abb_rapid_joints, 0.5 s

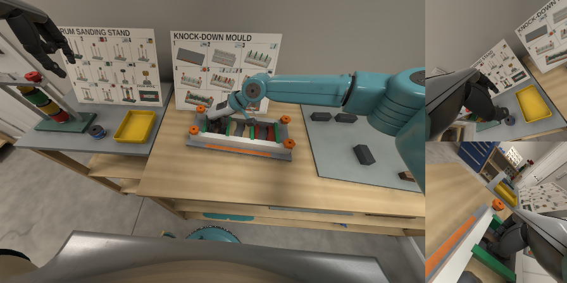R joints 99 21 -105 85 105 -39 -27, 519 15 860, 2 1 -100, 13 99 1, 4, tips 16 34 124, 15 62 125, 7 45 63. L joints 120 74 -75 119 79 -97 55, 466 363 1125, 1 0 -100, -97 -25 -1, 26, tips 15 -18 124, 15 -76 125, 6 -43 74. Torso joints 247. Base. Camera 164 5 1290, 57 4 -82, 7 -100 0
T_ROB_R: MoveAbsJ [98.9,20.8,-105.3,85.3,105.5,-38.6,-27.1], vmax, fine, tool0;
T_ROB_R: g_MoveTo 4.3;
T_ROB_R: Set_thumb [15.7,33.9,124.3];
T_ROB_R: Set_index [15.4,61.7,125.1];
T_ROB_R: Set_middle [7.0,44.6,63.2];
T_ROB_L: MoveAbsJ [119.9,74.5,-75.5,119.0,79.0,-96.5,54.9], vmax, fine, tool0;
T_ROB_L: g_MoveTo 26.1;
T_ROB_L: Set_thumb [15.1,-18.3,124.2];
T_ROB_L: Set_index [15.4,-75.5,125.5];
T_ROB_L: Set_middle [6.3,-43.4,73.8];
Set_torso [247.0];
Set_base [0.0,0.0,0.0];

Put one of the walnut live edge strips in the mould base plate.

T_ROB_R: MoveAbsJ [98.9,20.7,-105.3,85.3,105.5,-38.6,-27.1], vmax, fine, tool0;
T_ROB_R: g_MoveTo 10.8;
T_ROB_R: Set_thumb [15.4,28.8,124.6];
T_ROB_R: Set_index [15.2,64.9,125.4];
T_ROB_R: Set_middle [6.5,44.1,67.9];
T_ROB_L: g_MoveTo 26.0;
T_ROB_L: Set_thumb [15.3,-18.0,124.2];
T_ROB_L: Set_index [14.7,-75.9,125.4];
T_ROB_L: Set_middle [6.3,-43.3,73.2];
Set_base [0.0,-0.1,0.0];
